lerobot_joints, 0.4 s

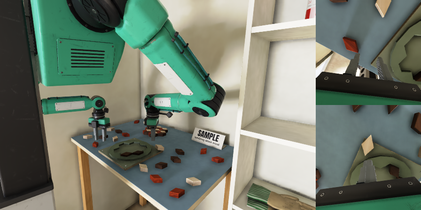R joints 51 5 -93 86 -129 81 -49, 428 100 78, 0 0 -100, -72 -69 0, 0. L joints -39 16 3 129 15 -89 39, 215 313 62, 0 -1 -100, 52 -85 1, 42. Torso joints 897. Camera -94 -607 452, 60 77 -21, 79 -62 0
{"right_j1.pos": 50.6, "right_j2.pos": 4.9, "right_j3.pos": -93.2, "right_j4.pos": 85.9, "right_j5.pos": -129.2, "right_j6.pos": 81.5, "right_j7.pos": -48.7, "right_grip.pos": 0, "left_j1.pos": -38.6, "left_j2.pos": 16.0, "left_j3.pos": 2.5, "left_j4.pos": 128.6, "left_j5.pos": 14.5, "left_j6.pos": -89.1, "left_j7.pos": 39.5, "left_grip.pos": 38, "t1.pos": 897.2}

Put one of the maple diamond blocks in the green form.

{"right_j1.pos": 49.4, "right_j2.pos": 1.8, "right_j3.pos": -93.4, "right_j4.pos": 84.6, "right_j5.pos": -130.3, "right_j6.pos": 82.5, "right_j7.pos": -44.0, "right_grip.pos": 0, "left_j1.pos": -39.9, "left_j2.pos": 13.4, "left_j3.pos": 7.7, "left_j4.pos": 127.0, "left_j5.pos": 15.2, "left_j6.pos": -87.5, "left_j7.pos": 44.0, "left_grip.pos": 38, "t1.pos": 897.2}
